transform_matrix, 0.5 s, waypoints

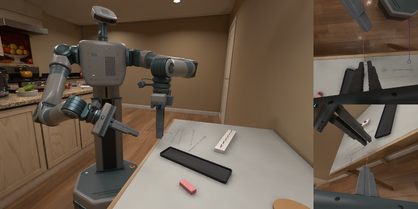R 632 140 36, 1 88 -48, 53 -41 -74, 0. L 700 228 52, 2 -2 -100, -88 48 -3, 11. Camera 1265 58 304, -94 26 -22, 26 97 2
right matrix: 0.848 0.530 0.010 0.632 0.247 -0.411 0.877 0.140 0.469 -0.741 -0.480 0.036; gripper: 0.000
left matrix: -0.481 -0.877 0.023 0.700 -0.877 0.480 -0.021 0.228 0.007 -0.031 -1.000 0.052; gripper: 0.011

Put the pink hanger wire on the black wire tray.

right matrix: 0.848 0.530 0.010 0.632 0.247 -0.412 0.877 0.140 0.469 -0.741 -0.480 0.037; gripper: 0.029
left matrix: -0.481 -0.877 0.026 0.700 -0.877 0.480 -0.019 0.228 0.005 -0.032 -0.999 0.052; gripper: 0.010
